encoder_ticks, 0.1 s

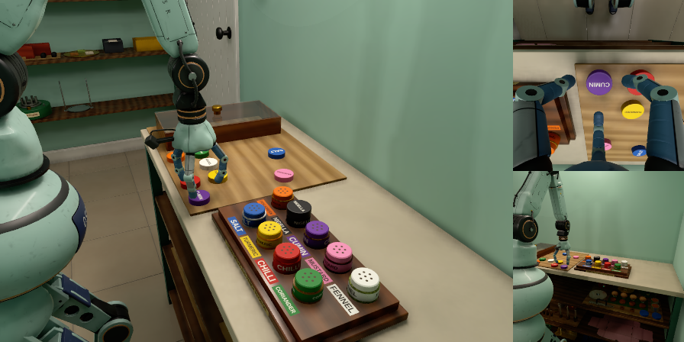R joints 4 22 135 1 15 -65, 321 -22 59, 1 0 -100, 50 87 0, 78, tips 0 -47 146, 40 24 146, -40 24 147. Torso joints 281. Base. Camera 136 -768 494, 36 81 -47, 91 -40 0
2088,2296,3589,2063,2214,1309,78,0,-47,146,40,24,146,-40,24,147,281,0,0,2048

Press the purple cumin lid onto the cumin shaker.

2089,2299,3588,2066,2214,1305,75,0,-44,146,38,22,147,-38,22,147,281,0,0,2048
